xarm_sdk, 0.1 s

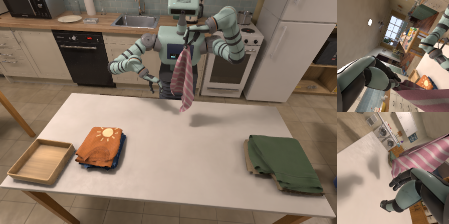R 514 -121 983, 25 20 -95, 29 92 27, 36, tips 13 15 104, 17 63 105, 3 63 105. L 552 24 1283, 37 -40 -84, 2 91 -42, 0, tips 11 -36 104, 18 -38 104, 3 -37 105. Base. Camera 1323 -4 1610, -72 -4 -70, -8 100 2
right.set_servo_cartesian([513.5, -120.7, 982.8, 164.1, 10.0, 159.8])
right.set_gripper_position(377)
right.move_thumb(12.7, 15.1, 104.4)
right.move_index(17.4, 63.4, 105.3)
right.move_middle(3.1, 63.4, 105.1)
left.set_servo_cartesian([551.8, 24.0, 1282.7, -153.2, 19.9, -171.7])
left.set_gripper_position(0)
left.move_thumb(10.8, -36.0, 104.2)
left.move_index(17.7, -37.6, 103.9)
left.move_middle(3.3, -37.2, 104.8)
base.move(0.0, 0.0, 0.0)

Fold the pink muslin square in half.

right.set_servo_cartesian([505.3, -116.6, 990.5, 162.3, 14.1, 166.4])
right.set_gripper_position(380)
right.move_thumb(12.3, 14.7, 104.3)
right.move_index(17.4, 63.5, 105.3)
right.move_middle(3.1, 63.4, 105.2)
left.set_servo_cartesian([551.9, 24.0, 1282.7, -153.2, 20.0, -171.7])
left.move_thumb(17.7, -69.4, 83.8)
left.move_index(14.7, -16.9, 91.3)
left.move_middle(4.7, -26.6, 97.9)
base.move(0.0, -0.1, 0.0)
